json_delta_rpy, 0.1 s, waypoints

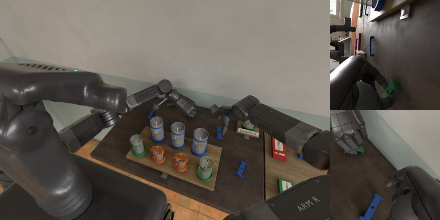R 560 -206 71, -4 8 -100, 94 33 -1, 54, tips 15 -1 124, 15 94 125, 6 44 74, -10 40 66, -22 40 59. L 637 -44 18, 50 -30 -81, 52 85 0, 4, tips 15 -34 124, 16 -61 125, 7 -44 65, -10 -42 57, -22 -41 52. Base. Camera -5 -198 652, 66 32 -68, 39 -92 -6

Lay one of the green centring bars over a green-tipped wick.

{"right": {"position": {"x": 3.4, "y": -1.6, "z": -26.3}, "rotation": {"roll": 0.0, "pitch": -0.4, "yaw": -5.5}, "thumb": {"thumb_x": 0.4, "thumb_y": -0.2, "thumb_z": -0.1}, "index": {"index_x": 0.0, "index_y": 0.2, "index_z": 0.0}, "middle": {"middle_x": -0.2, "middle_y": 0.2, "middle_z": -0.7}, "ring": {"ring_x": 0.0, "ring_y": -0.1, "ring_z": 0.0}, "little": {"little_x": 0.2, "little_y": 0.0, "little_z": 0.0}}, "left": {"position": {"x": -0.3, "y": 0.0, "z": -0.3}, "rotation": {"roll": -0.3, "pitch": -0.4, "yaw": 0.3}, "grip": 0.00, "thumb": {"thumb_x": 0.8, "thumb_y": -5.8, "thumb_z": -1.5}, "index": {"index_x": 0.7, "index_y": 6.0, "index_z": -1.7}, "middle": {"middle_x": -0.1, "middle_y": 0.1, "middle_z": 0.3}, "ring": {"ring_x": -0.1, "ring_y": -0.2, "ring_z": -0.1}, "little": {"little_x": 0.3, "little_y": 0.0, "little_z": 0.0}}, "base": {"forward": 0.1, "left": 0.1, "turn_left": 0.0}}
